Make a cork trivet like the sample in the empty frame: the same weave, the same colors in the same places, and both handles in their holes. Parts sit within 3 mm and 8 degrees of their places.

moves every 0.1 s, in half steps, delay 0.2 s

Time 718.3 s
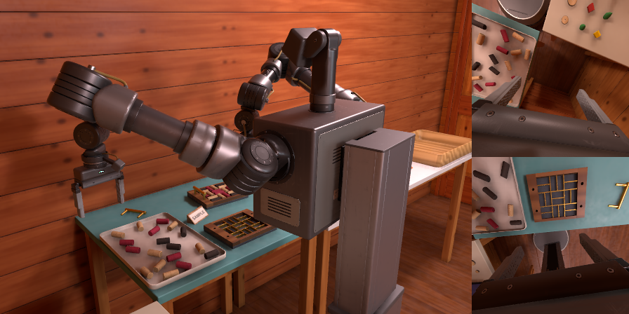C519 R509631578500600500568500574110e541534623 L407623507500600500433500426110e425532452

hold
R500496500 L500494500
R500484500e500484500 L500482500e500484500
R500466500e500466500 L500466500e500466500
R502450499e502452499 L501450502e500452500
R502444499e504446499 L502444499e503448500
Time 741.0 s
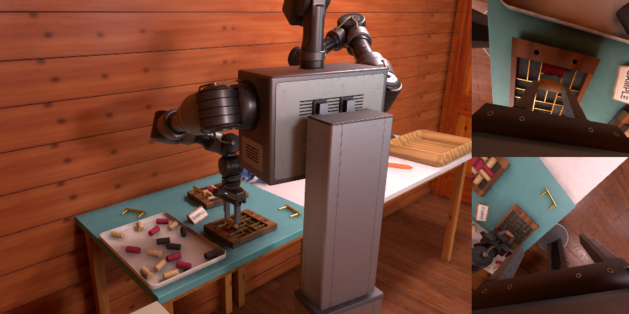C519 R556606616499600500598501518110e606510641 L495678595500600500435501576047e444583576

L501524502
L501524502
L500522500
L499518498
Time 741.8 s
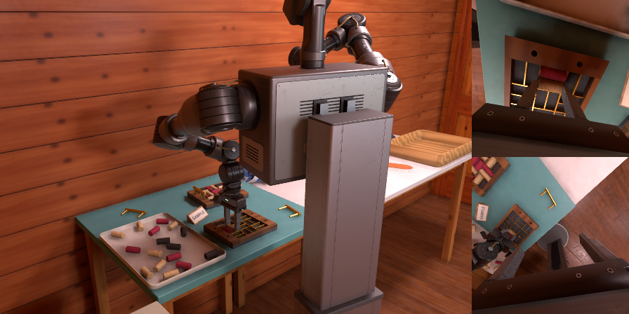C519 R556606616499600500598501518110e606510641 L495685595500600500435500576047e446587575

hold
L498506501
L498502501500500500510
L498500501500500500508
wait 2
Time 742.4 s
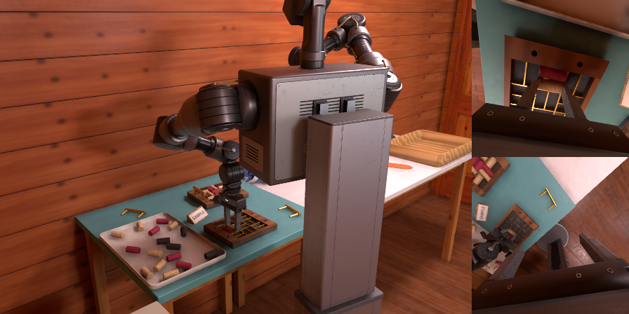C519 R556606616499600500598501518110e606510641 L495685595500600500435500576054e446587575

L502496499
L499484498
L493474495
L476474486500506500500
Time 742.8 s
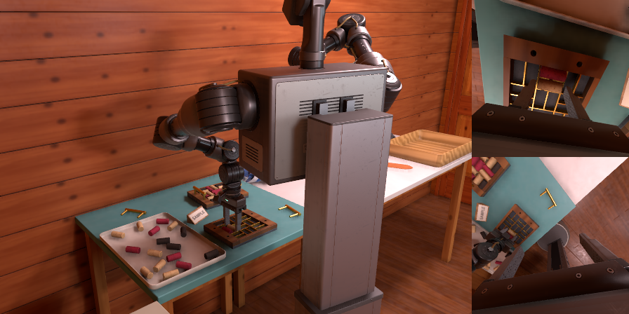C519 R556606616499600500598501518110e606510641 L495685595500600500435500576055e446587575

L459484474500516500500
L444492466500536500500e444476473
L437496461500554500500
L441496463500566500500
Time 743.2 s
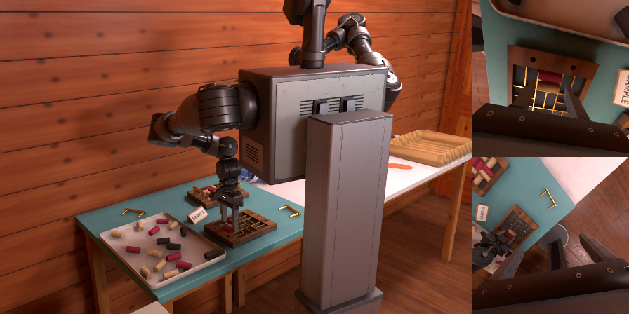C519 R556607617499600500598501518110e606510641 L490680592500600500441500581055e438583572

L447498466500570500500
L452498470500570500500
L452500470500570500500
L450500471500572500500e463474473
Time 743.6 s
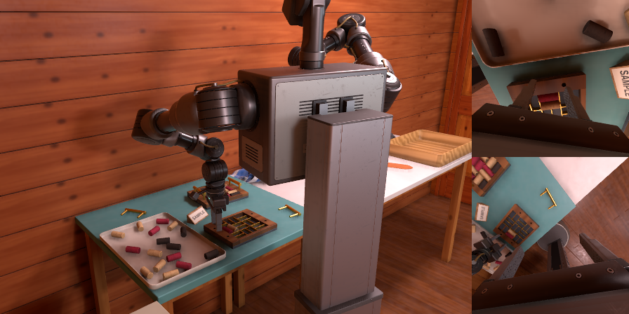C519 R556606616499600500598501518110e606510641 L478679585500600500481500598055e428579566

L450500471500572500500
L450500471500572500500
L452498470500572500500
L452500470500572500500
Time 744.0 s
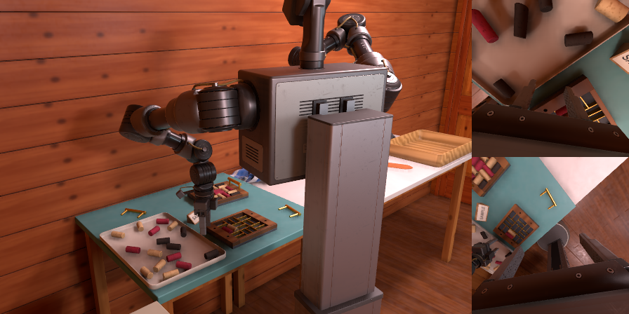C519 R556606616499600500598501518110e606510641 L469679579500600500529500596055e421574560

L453500471500572500500e462494454
L450500471500572500500e463498448
L450500471500572500500e465494451
L449500469500572500500e467492450
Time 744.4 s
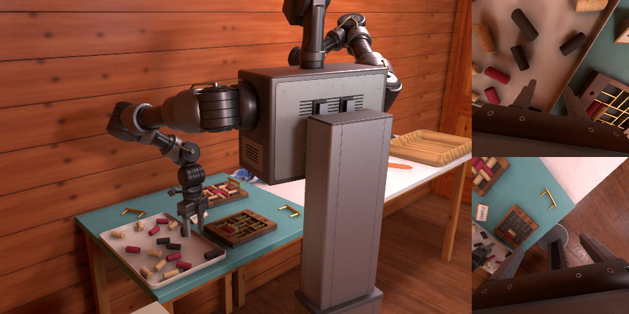C519 R556606616499600500598501518110e606510641 L459679574500600500571500571055e414572551

L452500470500572500500e466500443
L452498470500572500500e469494446
L452500470500572500500e470494444
L449498469500572500500e472496440
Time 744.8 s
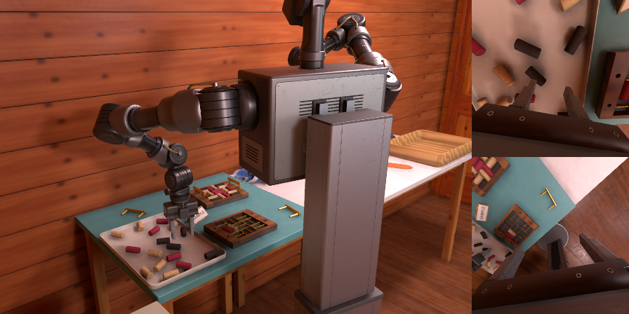C519 R556606616499600500598501518110e606510641 L449679568500600500596500529055e407571541

L444500466500570500500
L438500462500558500500
L437500461500542500500
L449504469500524500500e483500441
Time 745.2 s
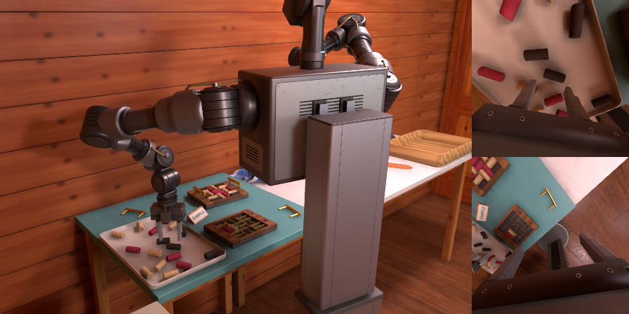C519 R556606616499600500598501518110e606510640 L439679561500600500598500482055e402570529

L464508478e489510452
L483510488
L495508497
L501504502
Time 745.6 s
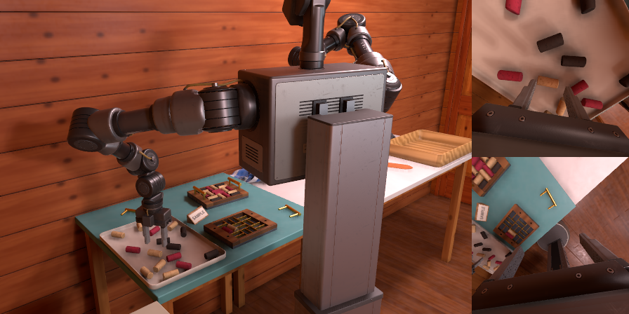C519 R556606616499600500598501518110e606510641 L430680556500600500595500467055e400570521

hold
hold
hold
hold
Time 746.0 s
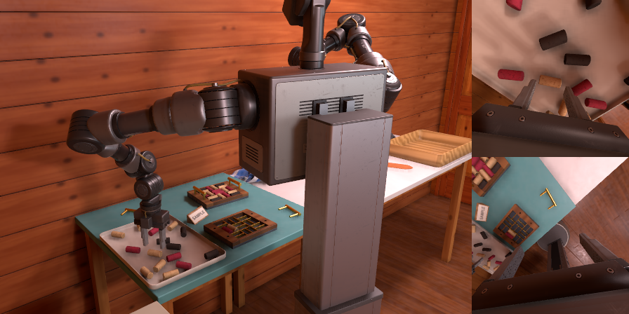C519 R556606616499600500598501518110e606510640 L429681556500600500595500468055e400571520

L500514500500498500500
L501524502500494500500
L500528500
L500522500502498499460
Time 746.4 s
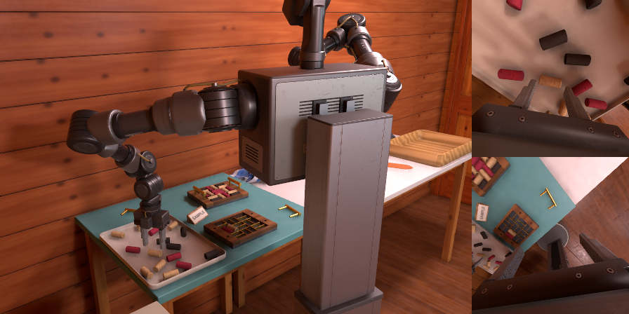C519 R556606616499600500598501518110e606510640 L429683555500600500595500468055e400572520

L500514500500500500460
L500504500501500502460
L500500500501500502460
L502498499500500500490
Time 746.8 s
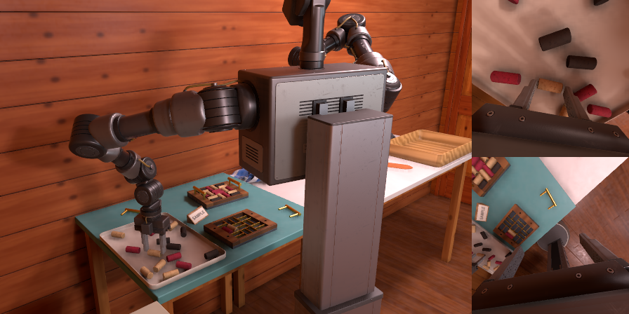C519 R556606616499600500598501518110e606510640 L429686556500600500595500470047e401574521

L503482500500500500490
L505462503500500500490
L516454513500496500500
L533456525500490500500
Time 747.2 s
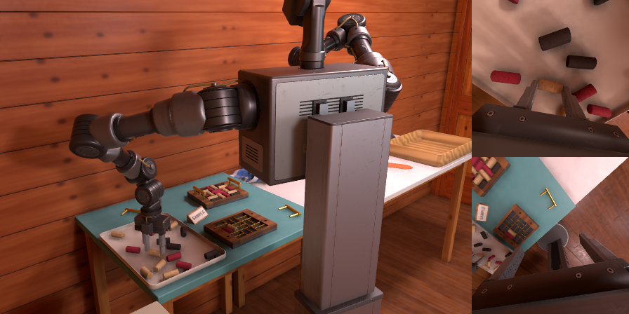C519 R556606616499600500598501518110e606510640 L429684556500600500595500470047e400572520

L557466544500478500500
L575476560500464500500e528502585
L589488572497450500500
L597494578499442498500
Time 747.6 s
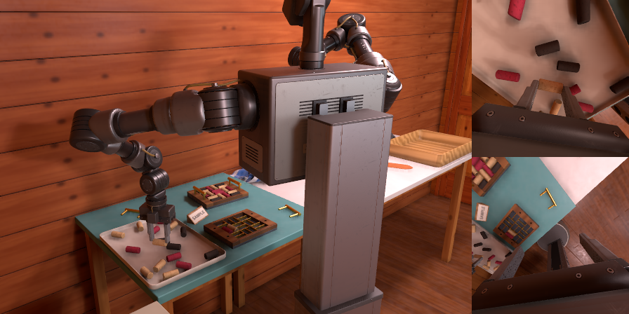C519 R556606616500600500598500518110e606510640 L437676562500600501598500480047e402571529

L601498580500440500500
L600498578500438500500
L600498578500438500500
L597500578500438500500e580518592
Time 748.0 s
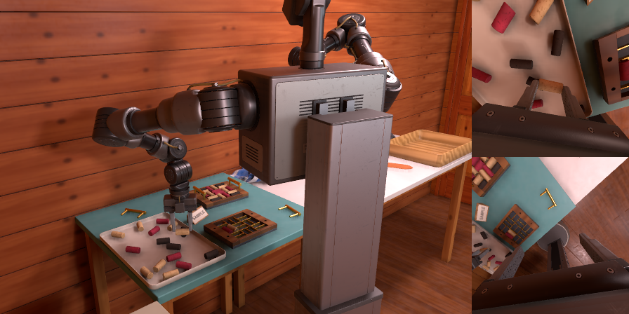C519 R556607617500600500598501518110e606510641 L456675577500600500598500518047e414575550

L597500578500444500500
L589500572500452500500
L578500560500466500500
L561502546501482502500
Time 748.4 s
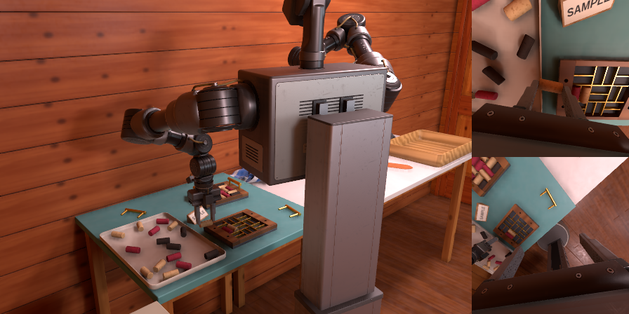C519 R556606616500600500598501518110e606510641 L475675592500600500584500555047e430579567

L541506531
L524512519500498500500
L509512508
L503508503
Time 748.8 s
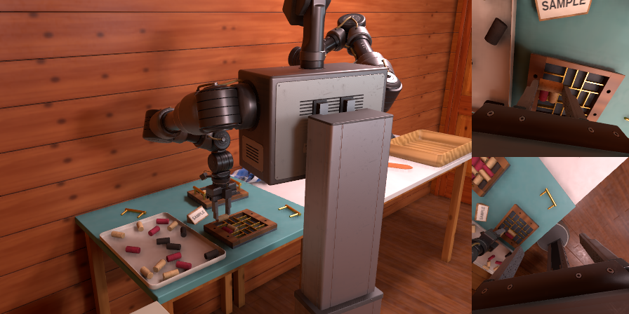C519 R556606616499600500598501518110e606510641 L486676601499600500576500564047e440581574

L500504500
hold
hold
hold
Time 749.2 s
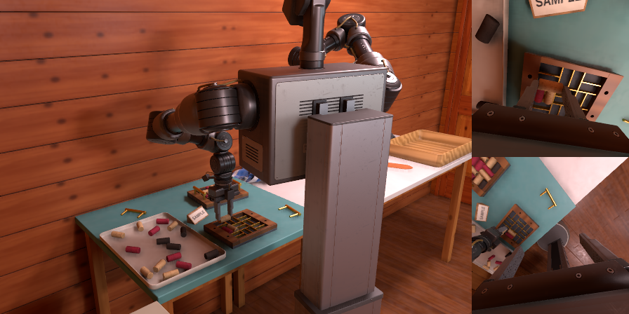C519 R556606616499600500598501518110e606510641 L487678602500600500576500565047e441582574

hold
L497510497
L495518494
L494524492
L493524495
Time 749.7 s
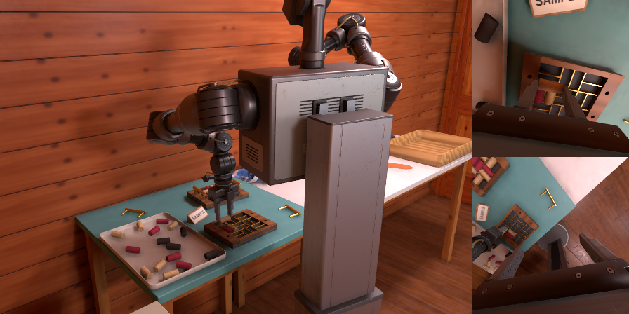C519 R556606616499600500598501518110e606510641 L487679601500600500576500565047e441582574

L496524498
L500522500
L500518500
L500514500
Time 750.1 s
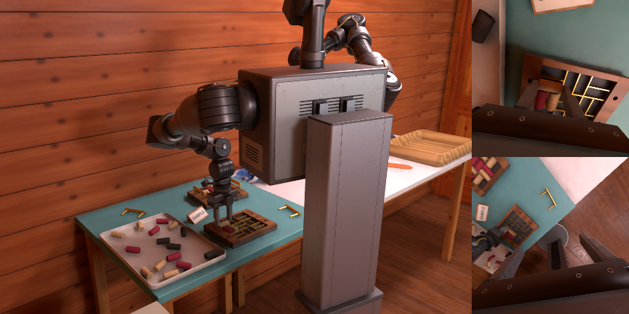C519 R556606616499600500598501518110e606510641 L486684600500600500576500565047e441586572

hold
hold
hold
L500504500
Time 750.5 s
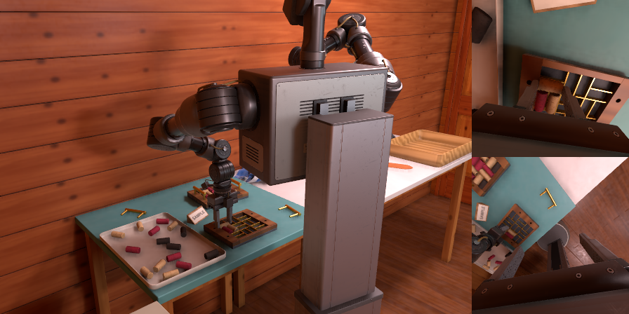C519 R556606616499600500598501518110e606510641 L486685600500600500576500565047e441587572

L500502500500500500510
L500500500500500500508
hold
hold
